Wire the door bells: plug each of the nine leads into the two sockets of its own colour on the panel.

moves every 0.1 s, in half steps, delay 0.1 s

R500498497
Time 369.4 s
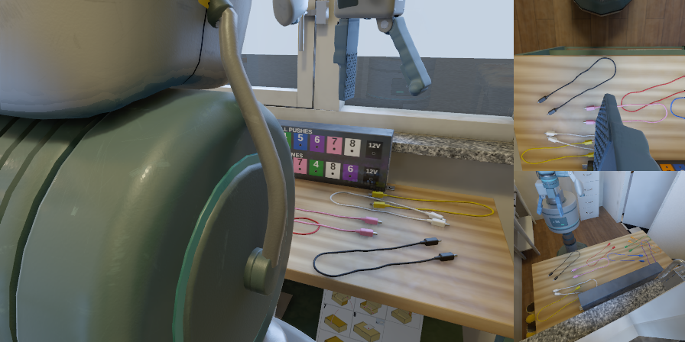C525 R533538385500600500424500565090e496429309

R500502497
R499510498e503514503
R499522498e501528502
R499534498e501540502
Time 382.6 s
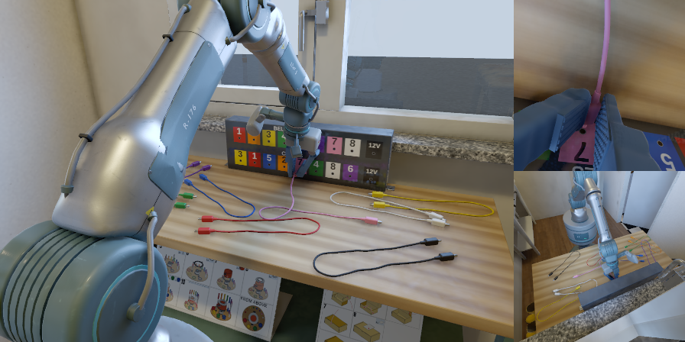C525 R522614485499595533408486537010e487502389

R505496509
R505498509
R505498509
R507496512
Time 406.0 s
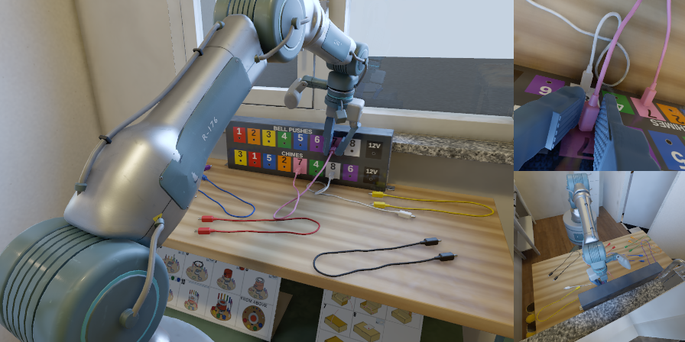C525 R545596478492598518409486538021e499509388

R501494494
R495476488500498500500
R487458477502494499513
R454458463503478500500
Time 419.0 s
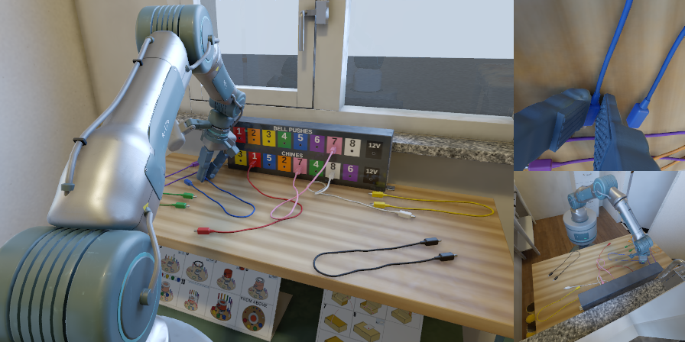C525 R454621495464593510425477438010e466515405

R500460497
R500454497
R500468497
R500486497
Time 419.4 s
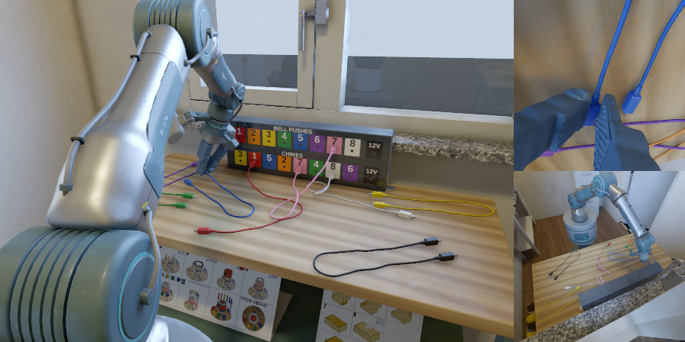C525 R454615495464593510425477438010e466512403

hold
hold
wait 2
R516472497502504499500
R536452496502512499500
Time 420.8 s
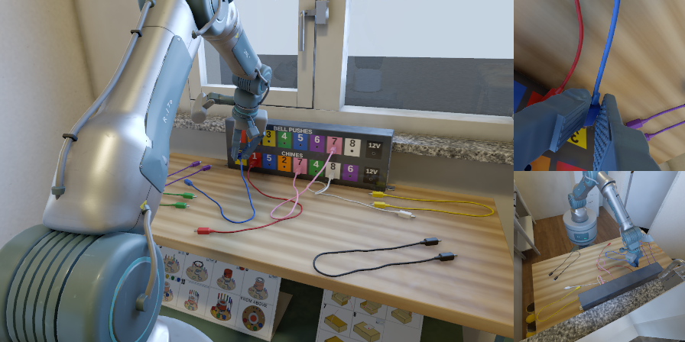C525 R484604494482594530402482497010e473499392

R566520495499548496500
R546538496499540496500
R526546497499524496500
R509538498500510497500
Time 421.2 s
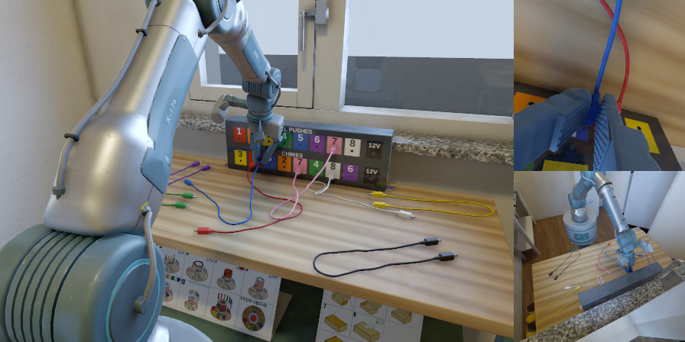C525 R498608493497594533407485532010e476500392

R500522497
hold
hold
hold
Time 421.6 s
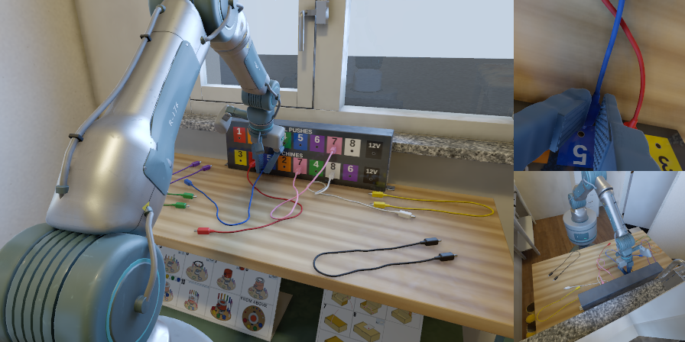C525 R499614493499594534408486536010e476502393

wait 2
R503498500
R504498505
R505498506500502500500
R504496507
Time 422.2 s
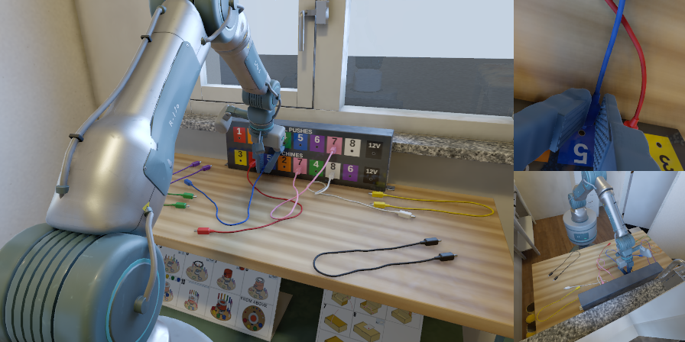C525 R499614494499594533408486536010e476502394

R504496507
R505496509
R506498508
R506496511
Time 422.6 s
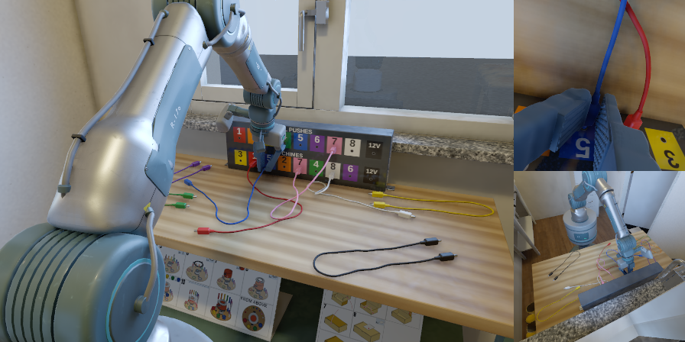C525 R500614496499594533408486537010e477504395

R507496512
R509496514
R509496514
R507496512
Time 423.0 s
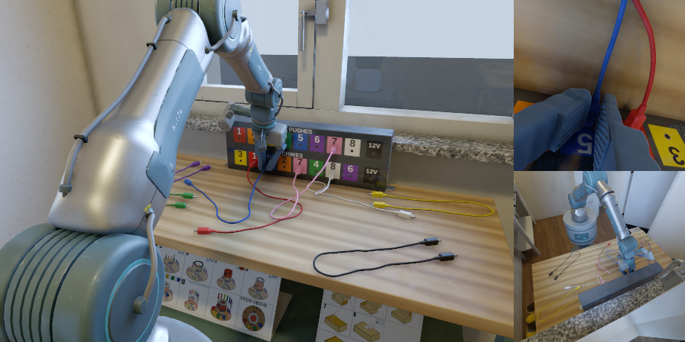C525 R501614498499595533408486537010e477506397

hold
hold
R504496502
R501496494
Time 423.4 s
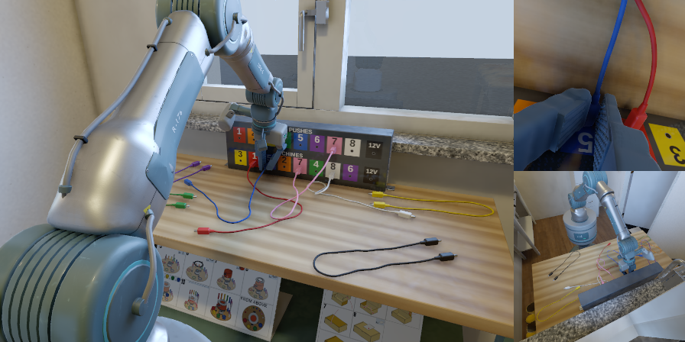C525 R501614498499595532408486537010e478507397

hold
R499496493
hold
hold
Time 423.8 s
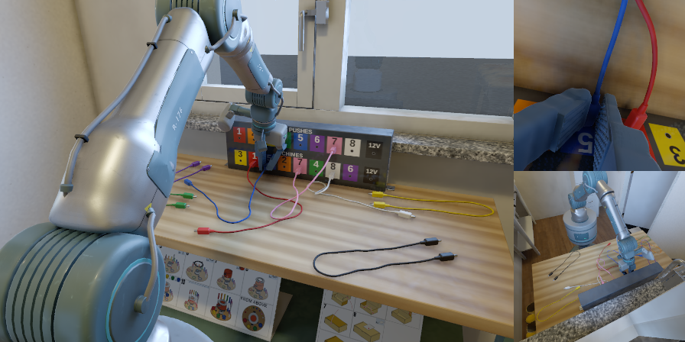C525 R501614498499594533408486537010e477506396

R501496494500500500511
hold
hold
hold
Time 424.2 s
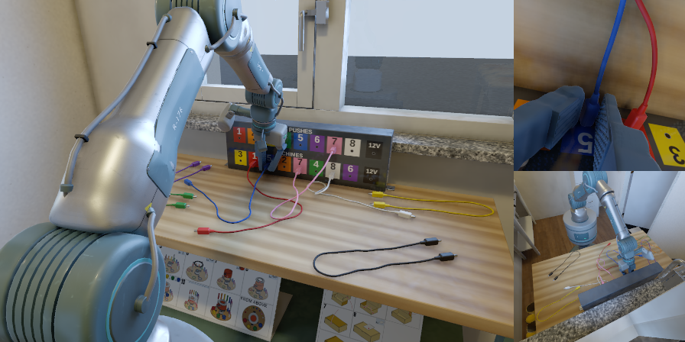C525 R501614498499594534408486537021e477505396

R498486491
R493468482500498500500
R479460471500484500500
R458472465501464502500
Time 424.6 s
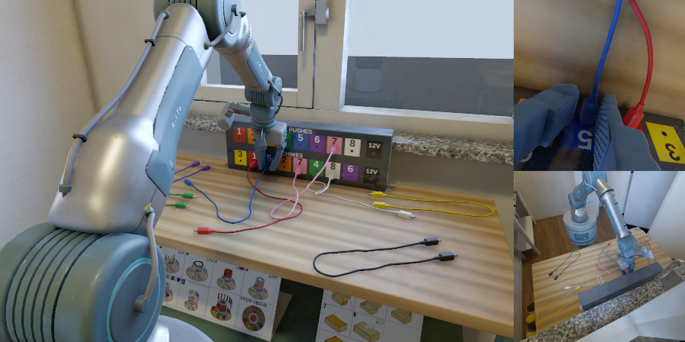C525 R501611497499594534408486536021e477503394

R445486465501448502513
R442492465501438502500
R444492466498434501500
R448494468498434501500
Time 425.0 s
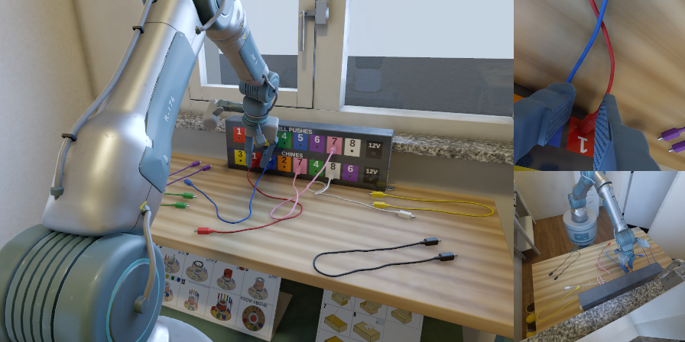C525 R492608491490594533401486509024e475497390

R450494471500434503500
R453496471500432503500
R456496472498432501500
R456496472498434501500
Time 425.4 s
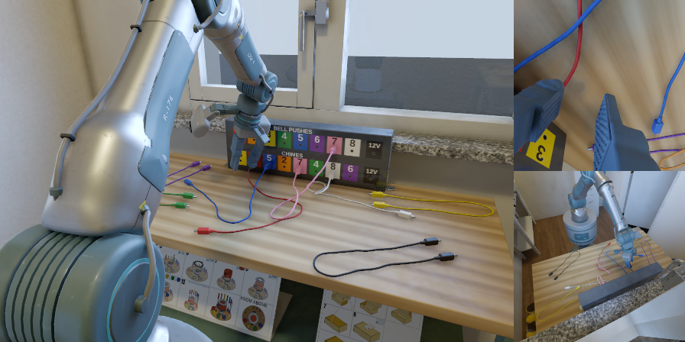C525 R480607484473594522411485456034e474497390

R459496472498434501500
R461496472497434503500
R464496472497434503500
R464496472498436501500
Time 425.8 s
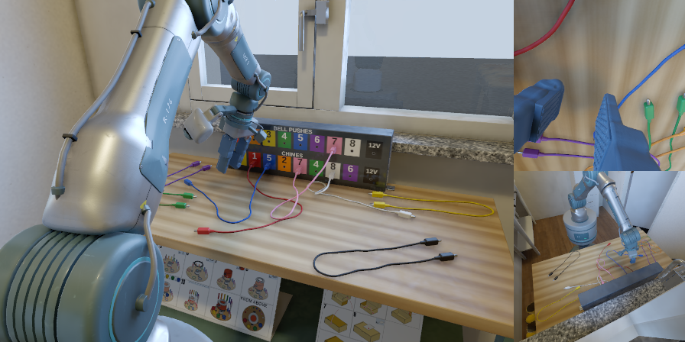C525 R471607478465594505443483420034e473500393

R464496472498436501500
R464494472498434501500
R464496472497434500500
R466496474499434498500
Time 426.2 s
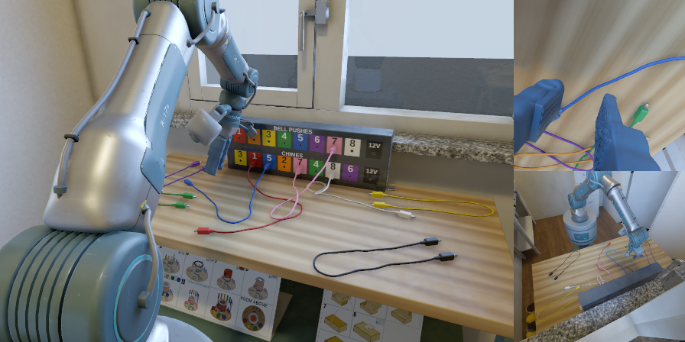C525 R463606473466593487487482402034e469504397

R466496474499434498500
R466496474498436501500
R466498474497436500500
R467496473499436498500
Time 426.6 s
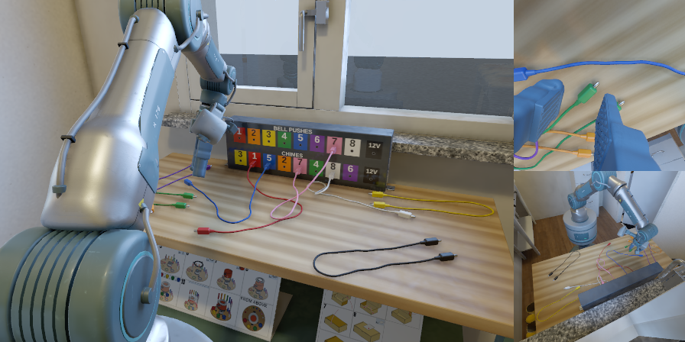C525 R456606468477593472535481408034e462506399

R464496472499434498500
R464494472499434498500
R463496474499434498500
R460496473499436498500
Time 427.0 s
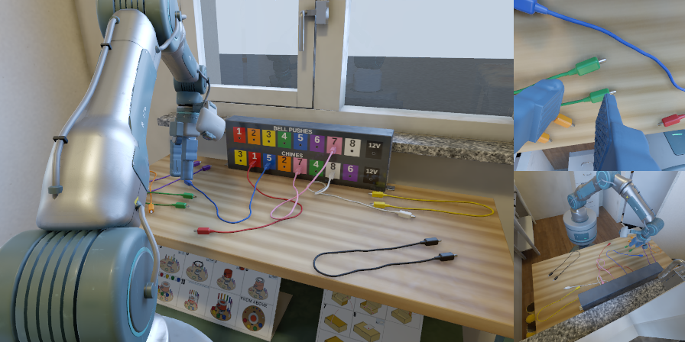C525 R448606463494593463574479435034e453505400

R459498472499436498500
R456498472500436497500
R453502471500438497500
R453510471500444500500
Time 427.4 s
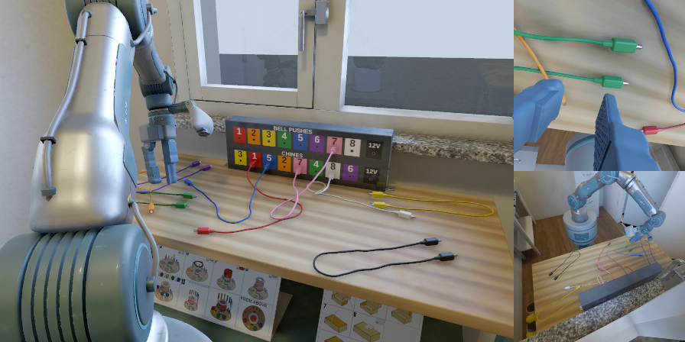C525 R440606458513592464595478477034e443502396

R462520476500458500500
R476532483500476500500
R487530490500490500500
R495516497
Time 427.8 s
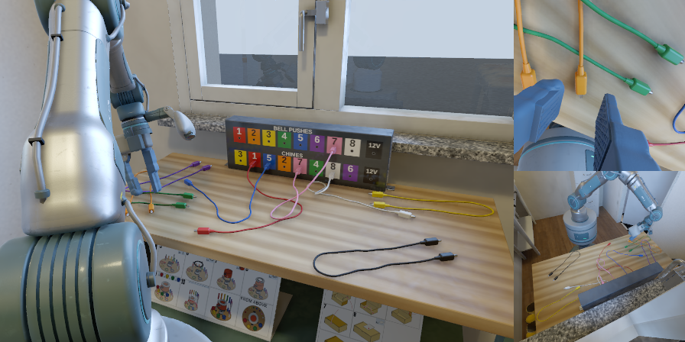C525 R431610453524592469597477508034e435501394

hold
R500496497
hold
hold
R500512497504498499487
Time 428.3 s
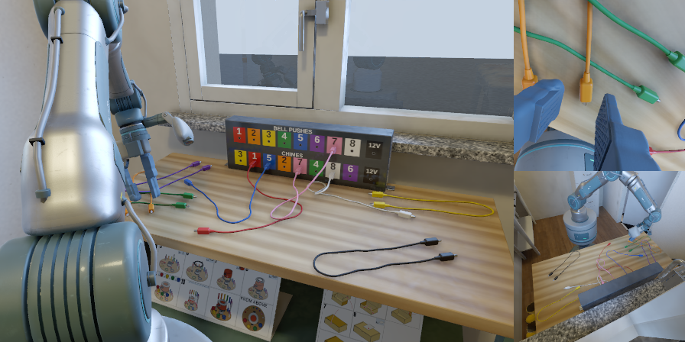C525 R431613453524592469597478509034e435501394

R503528497506498501500
R503530497506498501500
R502522499
R499516498
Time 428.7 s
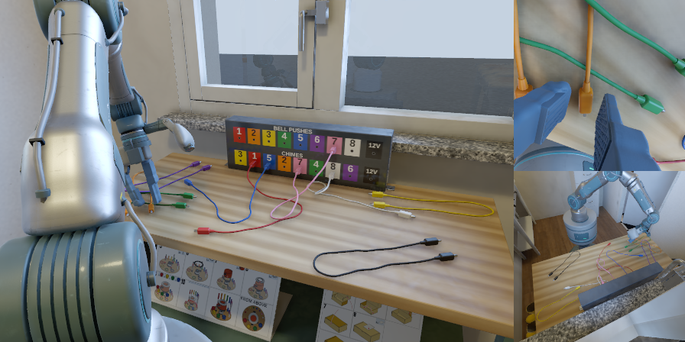C525 R431618453525593472597477510021e434502395

R499512498
hold
R500500497
R500500497500500500490
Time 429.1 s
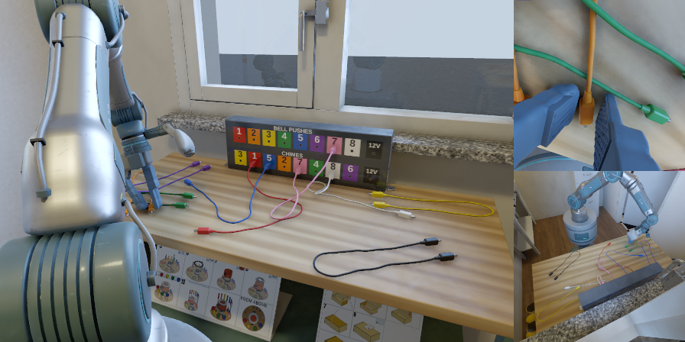C525 R431620453525593473597477510021e434503396

R500500497500500500490
R500500497500500500490
hold
R500500497500500500494
R500500497500500500494
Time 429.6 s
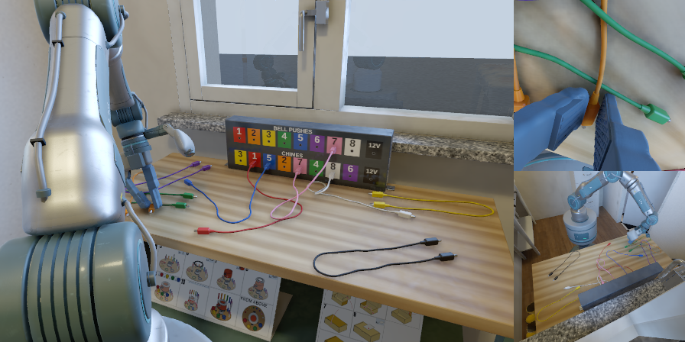C525 R431620453525593473597477510012e434503396

R500500497500500500494
hold
R500494497
R500482497
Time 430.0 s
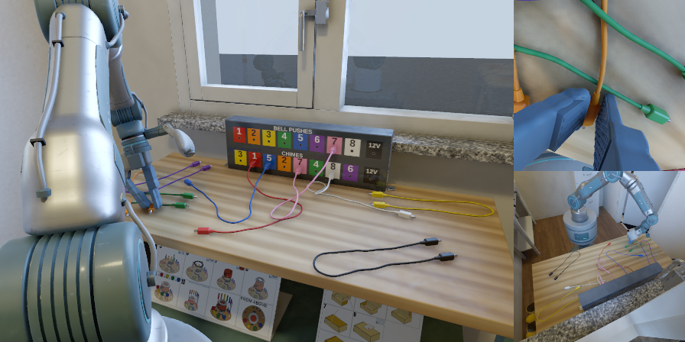C525 R431620453525593473597477510011e434503396

R500468497
R500456497
R500460497
R500478497
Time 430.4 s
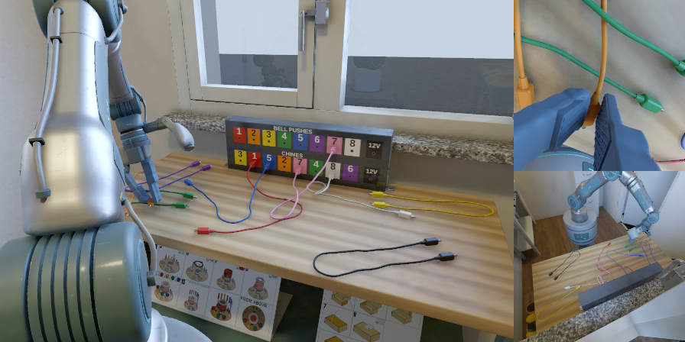C525 R431615453525593473597477510011e434501393

hold
hold
hold
R522482505500506500500
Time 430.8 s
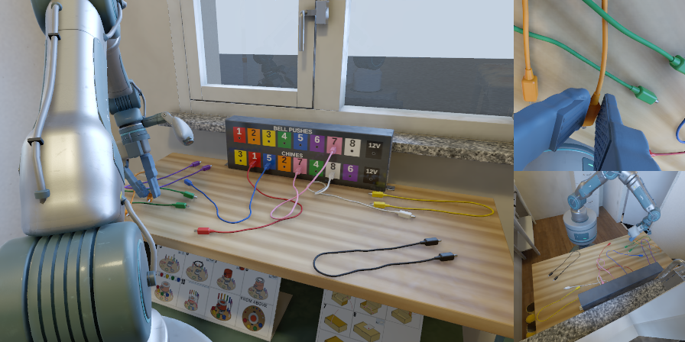C525 R431613453525593473597477510011e435500393

R544468513500516500500
R561470520500536503500
R564480525500554503500
R563488523498562501500
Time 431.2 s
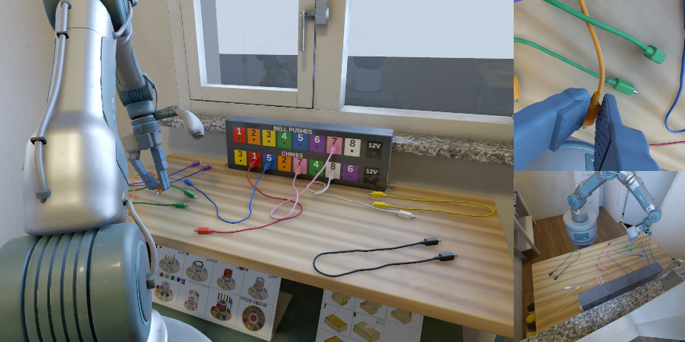C525 R439608456520593470597478497011e440500394

R558490520500564500500
R551490518501564502500
R548490517501564502500
R547492519501564502500
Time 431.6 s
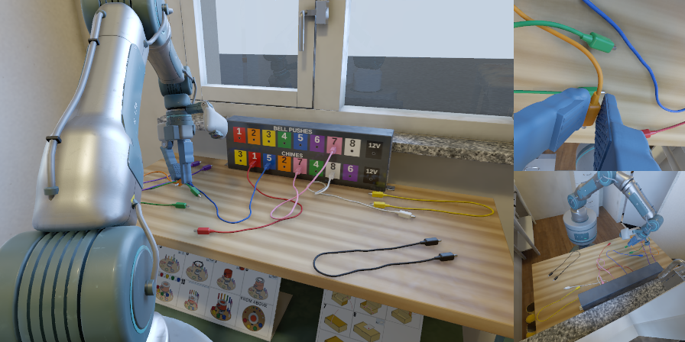C525 R451607461503593464586479453011e451503398

R544492518501564502500
R542490517501564502500
R542490517501564502500
R541492518503566500500
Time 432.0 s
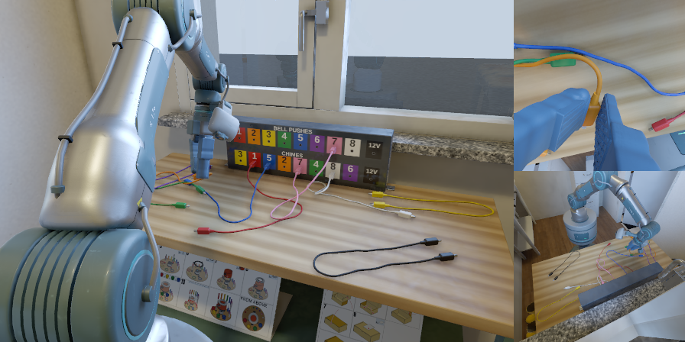C525 R461605465486593467554480419011e461505399

R541492518503566500500
R541492518503564500500
R541492518501564502500
R541492518501564502500
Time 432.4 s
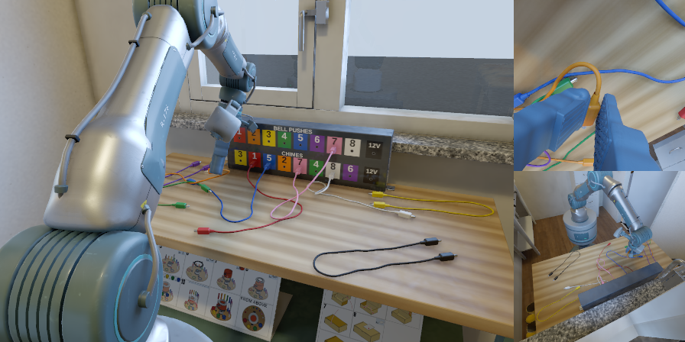C525 R469604470472594479510481402011e470504397

R542490520503564500500
R542490520504564499500
R544492518503566500500
R544492518503566500500
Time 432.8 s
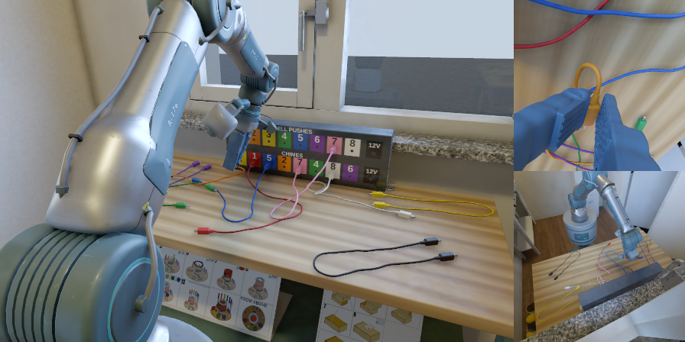C525 R478603474466594496464482409011e476502393

R545492520502564499500
R545492520502564499500
R548492520502566499500
R551490521502566499500
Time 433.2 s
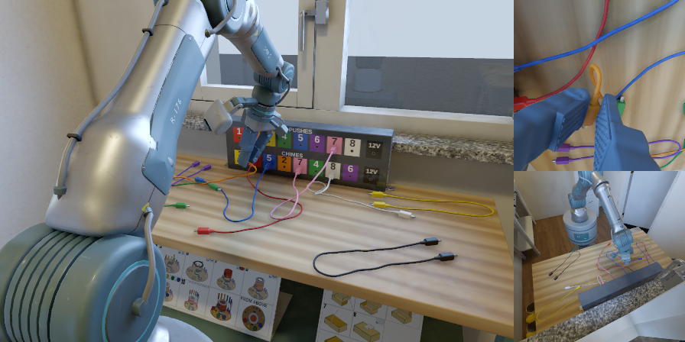C525 R488602479468594513425483436011e479499390

R553490521502564499500
R556492521502564499500
R557492523500564497500
R557498523500564497500
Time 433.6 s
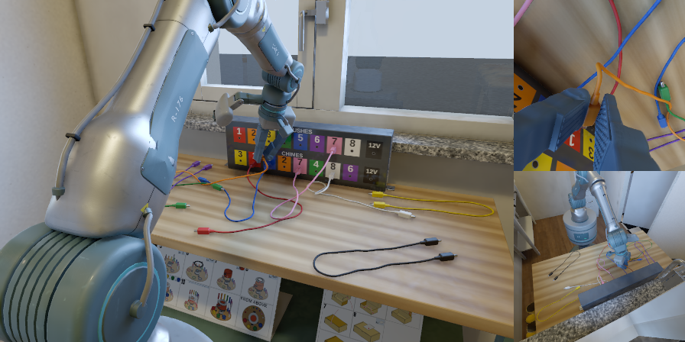C525 R498601483477594525405484473011e481497387

R555508520502562496500
R537530511502556496500
R515548503502546499500
R502554499502530499500
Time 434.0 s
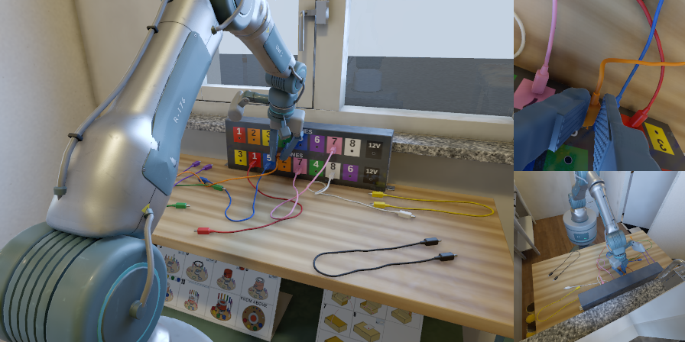C525 R510604488494594533404486522011e482498388

R500546497500514500500
R500524497
R500506497500502500500
hold
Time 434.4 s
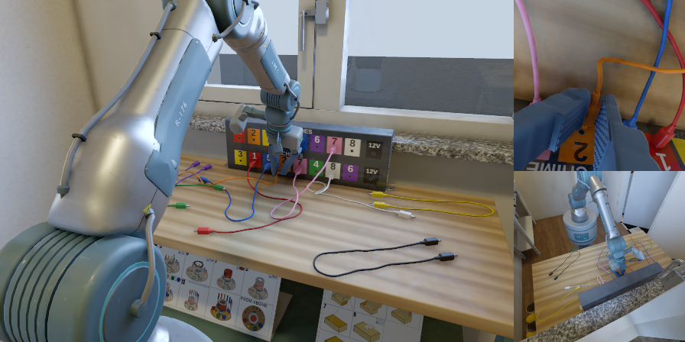C525 R510614488498594533408486536011e482501391

hold
hold
R501498502500502500500
R503500503500504500500
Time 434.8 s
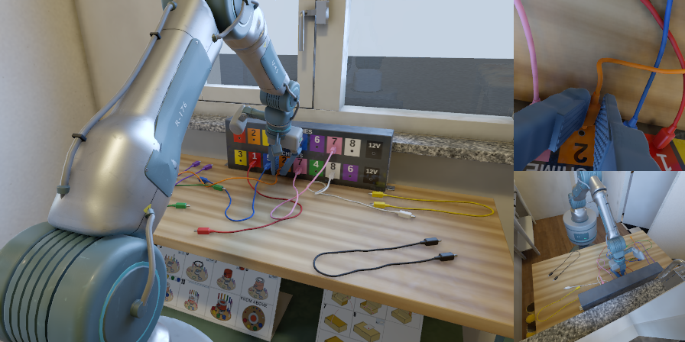C525 R510613488499594533408486536011e482501391

R504500507
R505496509
R505494509
R505496506
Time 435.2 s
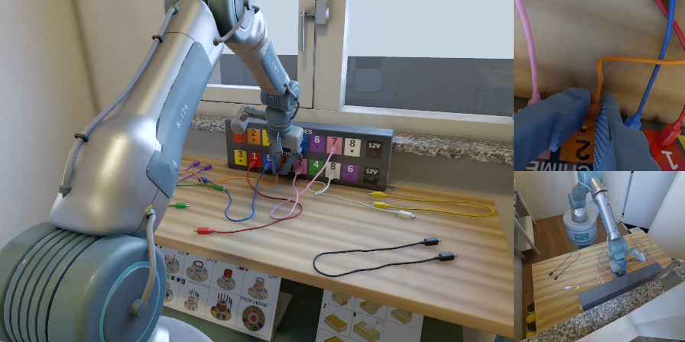C525 R511614490499594533409486538011e482502392

R506498508
R506498511
R506496513
R508494516
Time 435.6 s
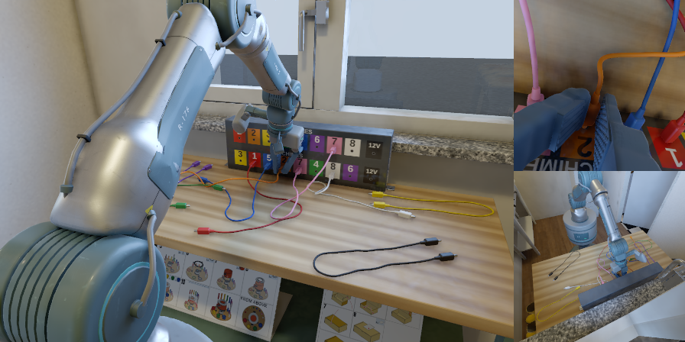C525 R512614492499594533409486538011e483504393

R509494514
R510494512
hold
hold
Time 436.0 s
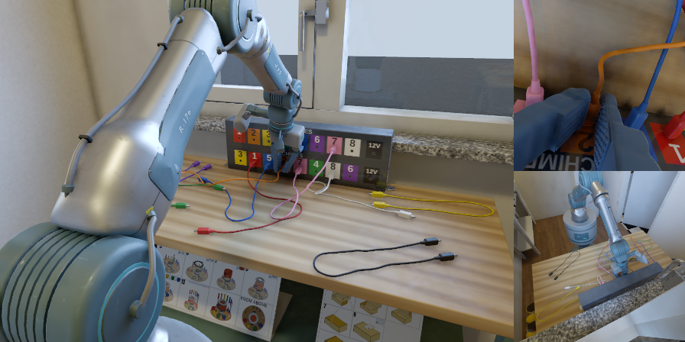C525 R512614494499595532409486538011e483506395

R504494502
R502494496
R501494494
hold
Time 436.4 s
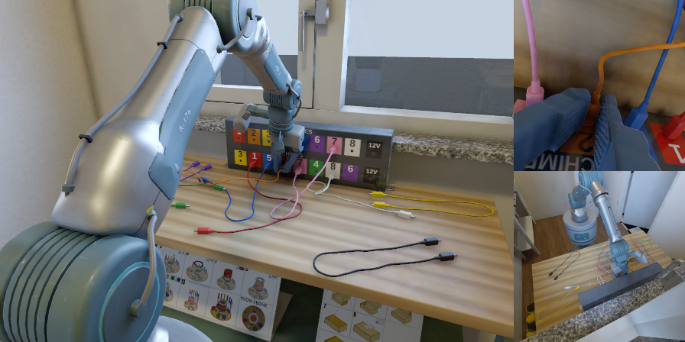C525 R512614494499594533409486538011e483506394

hold
R501494494502502499510
hold
hold
R502496496
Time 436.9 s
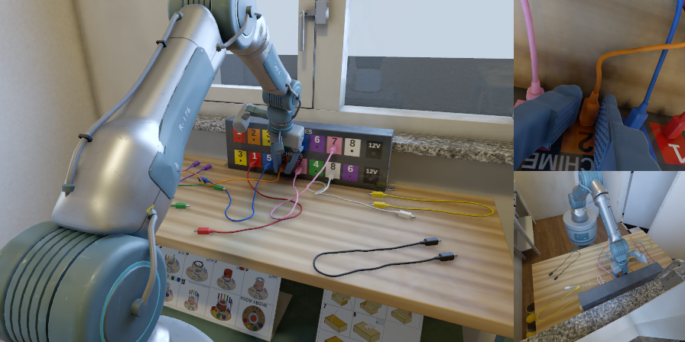C525 R512614493500594534409486538021e483505394

R501486492
R496466483500498500500
R484448474500486500513
R465444470498468501500
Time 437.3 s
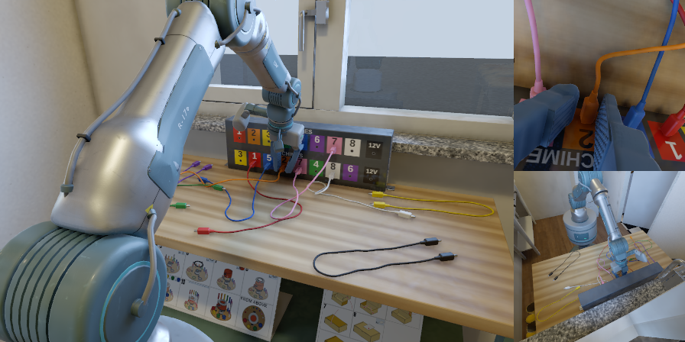C525 R512611492500594534408486538021e482502392

R442458467497452503500
R424478464497442503500
R417492462496438501500
R421498461494438502500
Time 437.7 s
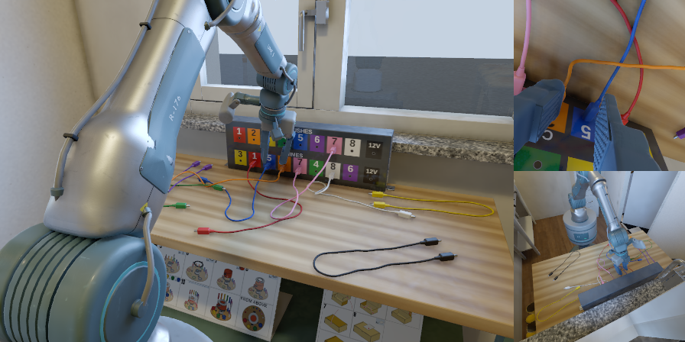C525 R501603486489594531401486508034e479496387

R427500465494436502500
R430502465494436502500
R432500465496436501500
R435500465496436501500
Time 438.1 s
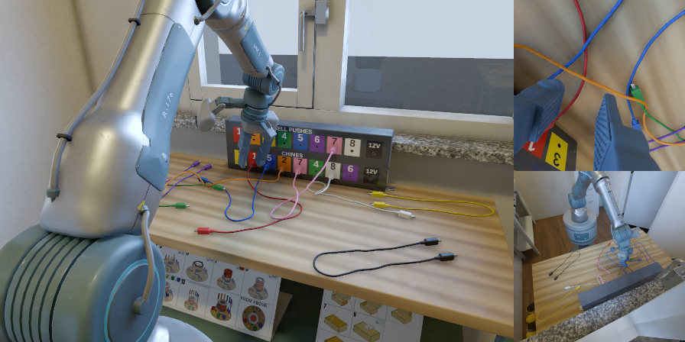C525 R485603478476595519408485463034e475494386

R439500467496438501500
R441500469494438499500
R442500467496438498500
R442500467496436498500
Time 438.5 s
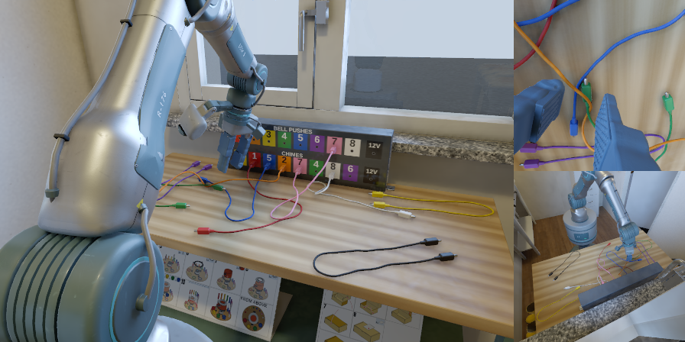C525 R472604472471596503435483426034e470495388

R442500467496436498500
R443498469496438498500
R443498469497438497500
R445500468497438497500
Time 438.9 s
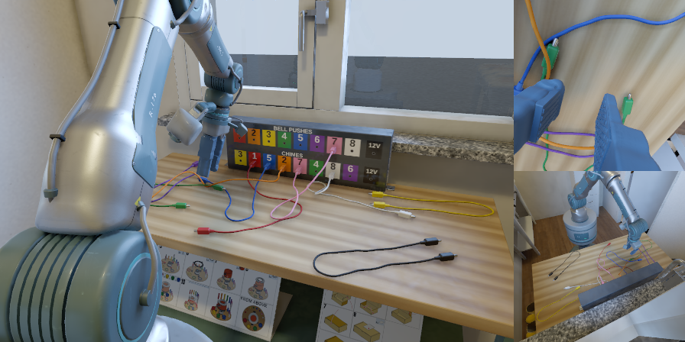C525 R459604466475596488475481405034e464495390

R442500467496438495500
R441500469499438496500
R438500468499438496500
R436500467499438496500
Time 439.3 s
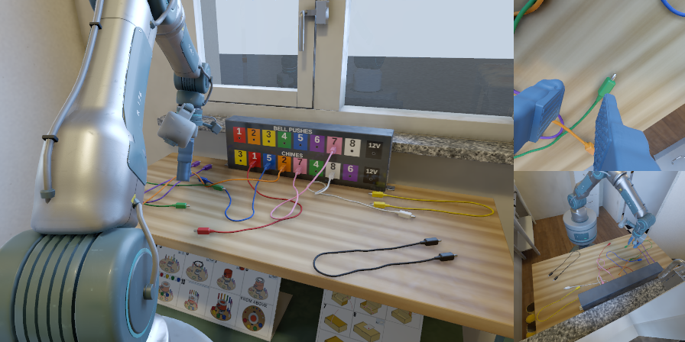C525 R447605460486596477520480404034e455495391

R432500465499438496500
R428502463502438496500
R425506463502442496500
R427514465500450497500
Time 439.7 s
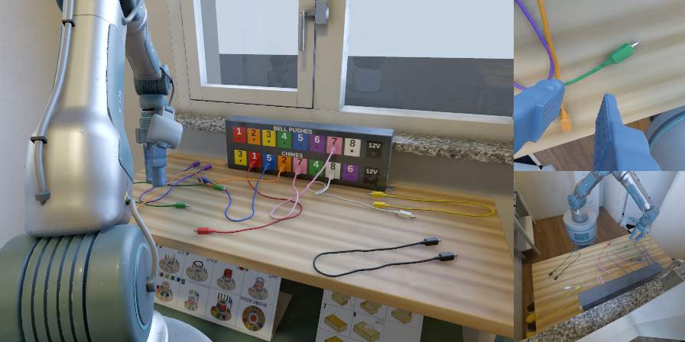C525 R433606453501596474560478423034e443493388

R440526472500462497500
R463536481502478499500
R484532490500492500500
R496516495
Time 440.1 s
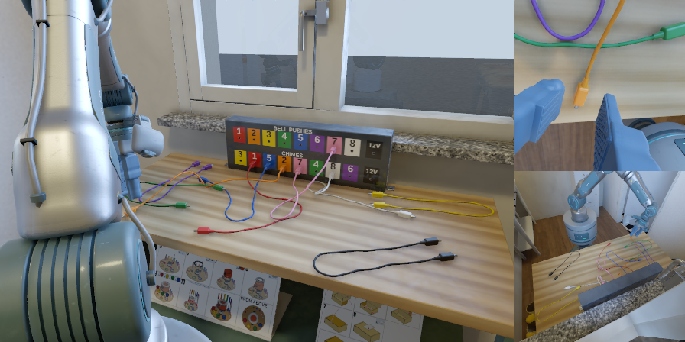C525 R421610448510596476579477443034e434494387

hold
R500496497501500502500
hold
hold
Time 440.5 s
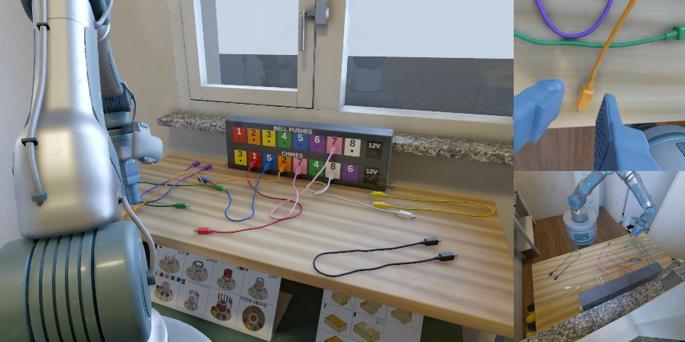C525 R419614447511596476580477444034e434495388

R500506497505502496483
R500516497509506492500
R502520496511506491500
R500518497511504494500
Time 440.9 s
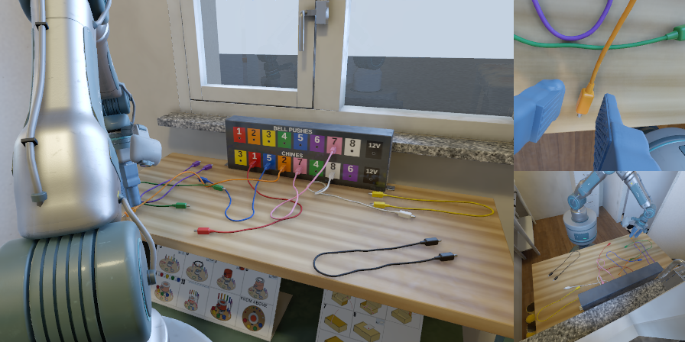C525 R420615447512597479578477442028e433495387

R500518497507502496500
R502518499503502497500
R503516497
R500512497
